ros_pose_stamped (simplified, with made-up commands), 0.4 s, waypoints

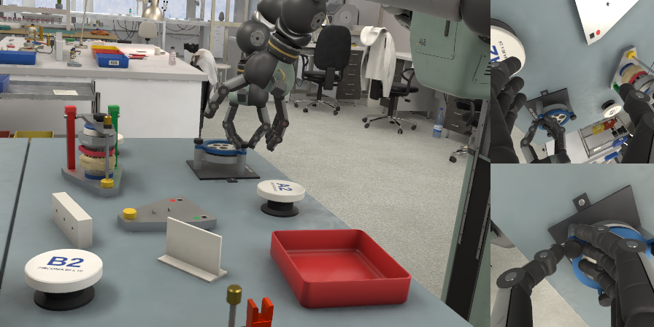R 558 6 949, 1 1 -100, 97 -23 0, 18, tips 0 -18 145, 23 12 146, 0 18 147, -23 13 146. L 598 230 1034, 35 -22 -91, 93 1 36, 109, tips 0 64 145, 23 -63 146, 0 -63 146, -23 -63 146. Base. Camera 738 1217 1241, -15 -95 -27, -99 13 8
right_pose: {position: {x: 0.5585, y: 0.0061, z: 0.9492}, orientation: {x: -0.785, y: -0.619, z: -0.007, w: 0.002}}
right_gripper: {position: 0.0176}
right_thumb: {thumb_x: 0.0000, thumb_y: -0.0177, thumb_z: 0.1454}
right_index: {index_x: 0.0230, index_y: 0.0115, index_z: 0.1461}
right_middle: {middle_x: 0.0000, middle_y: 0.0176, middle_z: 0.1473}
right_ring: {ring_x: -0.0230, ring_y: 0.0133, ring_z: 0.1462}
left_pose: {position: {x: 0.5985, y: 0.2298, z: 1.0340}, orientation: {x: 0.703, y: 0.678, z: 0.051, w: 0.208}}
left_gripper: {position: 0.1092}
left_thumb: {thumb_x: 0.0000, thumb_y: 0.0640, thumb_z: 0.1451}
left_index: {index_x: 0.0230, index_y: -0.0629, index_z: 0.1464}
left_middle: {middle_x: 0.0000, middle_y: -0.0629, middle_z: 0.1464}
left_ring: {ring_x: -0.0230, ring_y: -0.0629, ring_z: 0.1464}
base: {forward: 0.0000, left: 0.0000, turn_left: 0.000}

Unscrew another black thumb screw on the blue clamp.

right_pose: {position: {x: 0.5586, y: 0.0053, z: 0.9504}, orientation: {x: -0.786, y: -0.619, z: -0.007, w: 0.003}}
right_gripper: {position: 0.0025}
right_thumb: {thumb_x: 0.0000, thumb_y: -0.0138, thumb_z: 0.1444}
right_index: {index_x: 0.0230, index_y: 0.0110, index_z: 0.1462}
right_middle: {middle_x: 0.0000, middle_y: 0.0129, middle_z: 0.1457}
right_ring: {ring_x: -0.0230, ring_y: 0.0128, ring_z: 0.1462}
left_pose: {position: {x: 0.5984, y: 0.2301, z: 1.0341}, orientation: {x: 0.703, y: 0.678, z: 0.052, w: 0.208}}
left_gripper: {position: 0.1090}
left_thumb: {thumb_x: 0.0000, thumb_y: 0.0645, thumb_z: 0.1447}
left_index: {index_x: 0.0230, index_y: -0.0625, index_z: 0.1462}
left_middle: {middle_x: 0.0000, middle_y: -0.0625, middle_z: 0.1462}
left_ring: {ring_x: -0.0230, ring_y: -0.0625, ring_z: 0.1462}
base: {forward: 0.0002, left: -0.0002, turn_left: 0.000}
